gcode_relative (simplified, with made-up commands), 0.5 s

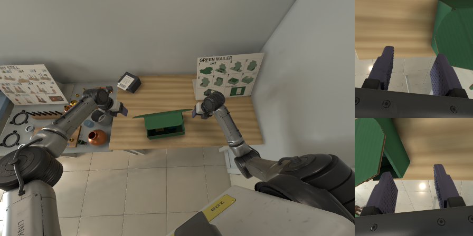R 392 -287 952, 15 22 -96, -52 -81 -26, 54. L 620 91 988, -12 -18 -98, -53 -82 21, 54. Base. Head -31 69. Camera 208 -29 1654, 31 -19 -93, -52 -85 0

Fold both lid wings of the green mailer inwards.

T1 G91 G1 X3.5 Y-0.9 Z3.1 A0.3 B-0.2 C0.0 S53.9
T2 G91 G1 X16.4 Y-3.5 Z-27.7 A-2.8 B2.0 C0.0 S54.3
